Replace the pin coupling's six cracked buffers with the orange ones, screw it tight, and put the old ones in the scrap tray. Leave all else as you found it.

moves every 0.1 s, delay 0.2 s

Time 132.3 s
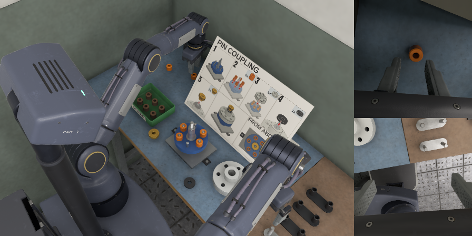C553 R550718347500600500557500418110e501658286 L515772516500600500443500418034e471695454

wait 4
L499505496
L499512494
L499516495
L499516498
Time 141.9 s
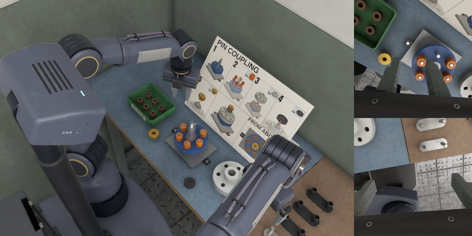C553 R550718347500600500557500418110e501658286 L501739454500600500594500465035e438655412

L491519551
L491520550
L490522551
L491523550
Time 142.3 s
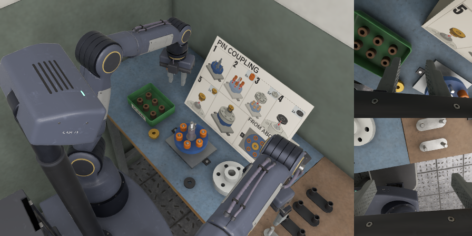C553 R550718347500600500557500418110e501658286 L497748480500600500594500465035e452661422

L491524549
L491524548
L491525548
L491525549
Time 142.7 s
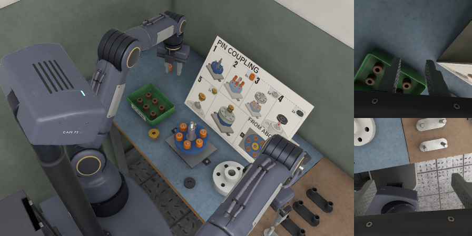C553 R550718347500600500557500418110e501658286 L493758502500600500594500465035e461671436

L492524546
L493521540
L494517533
L496511523
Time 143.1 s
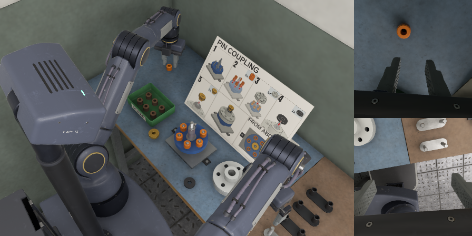C553 R550718347500600500557500418110e501658286 L490768520500600500594500465035e464682448

L497507515
L499503507
hold
hold
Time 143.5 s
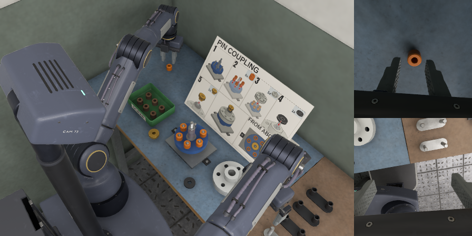C553 R550718347500600500557500418110e501658286 L489773529500600500594500465035e465693457

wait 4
L500498499
hold
hold
hold
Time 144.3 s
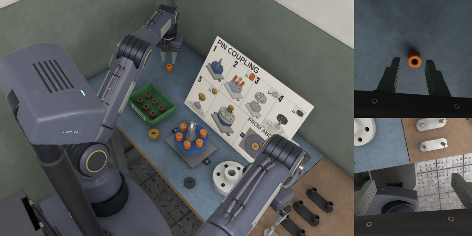C553 R550718347500600500557500418110e501658286 L489773529500600500594500465035e465694457

L500506496
L501513494
L501516495
L500515498
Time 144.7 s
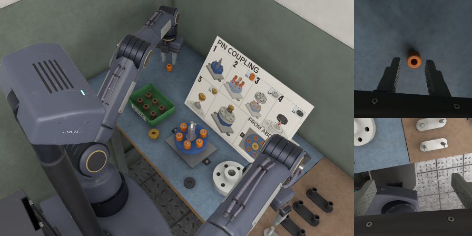C553 R550718347500600500557500418110e501658286 L489776528500600500594500465035e465694457

L499513499
L499510499e505506502
L499505499
L500501499500500500500
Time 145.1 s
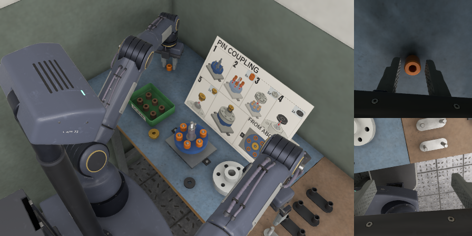C553 R550718347500600500557500418110e501658286 L489781528500600500594500465035e466695458

hold
L499499499500500500475
hold
hold
hold
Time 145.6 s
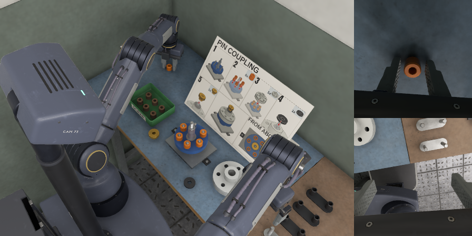C553 R550718347500600500557500418110e501658286 L489782528500600500594500465035e467696458

hold
hold
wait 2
L500487497
L502476492
